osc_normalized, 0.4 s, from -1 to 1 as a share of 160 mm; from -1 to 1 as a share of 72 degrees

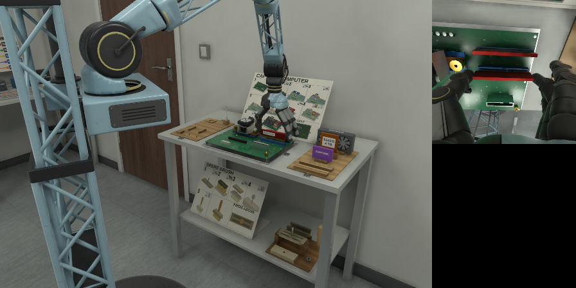R 732 230 72, 1 -2 -100, 46 -89 2, 116, tips 0 -72 176, 30 96 176, 0 67 178, -30 95 176. Base. Camera -48 -911 570, 37 85 -38, 91 -41 -2

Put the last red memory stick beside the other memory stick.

[0.007, -0.010, -0.051, 0.002, 0.001, -0.011, -0.33, 0.000, 0.000, 0.000, 0.000, 0.000, 0.000, 0.000, 0.000, 0.000, 0.000, 0.000, 0.000, 0.000, 0.000, 0.000]
